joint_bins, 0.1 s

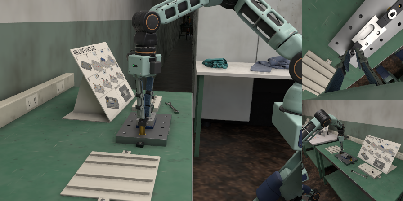R joints 30 47 61 92 -44 68 -108, 548 90 93, 0 0 -100, -51 -86 1, 20. Torso joints 323. Base. Camera 413 1092 387, 11 -96 -25, -99 -12 3

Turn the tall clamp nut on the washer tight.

128 128 128 128 128 128 128 37 128 128 128 128
